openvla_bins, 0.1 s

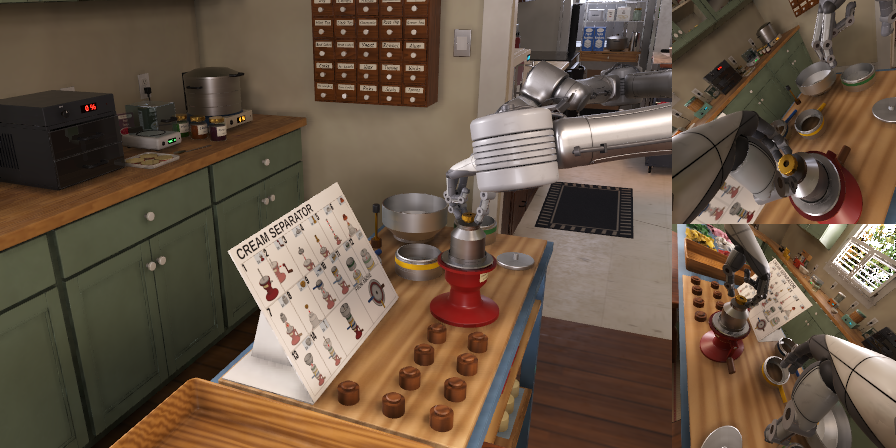R 394 -126 1464, 2 93 36, -97 11 -23, 83, tips 10 1 134, 26 100 135, 7 101 136, -11 43 71. L 277 -20 1263, 2 94 35, 60 26 -75, 30, tips 15 -28 134, 26 -74 135, 7 -74 135, -11 -43 71. Base. Camera 679, -2 -93 -35

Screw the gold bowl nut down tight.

128 128 128 128 128 128 205 128 128 128 128 128 128 128 128 128 128 128 128 128 128 128 127 86 112 73 128 128 128 128 128 128 128 128 128 128 128 128 128 128 128
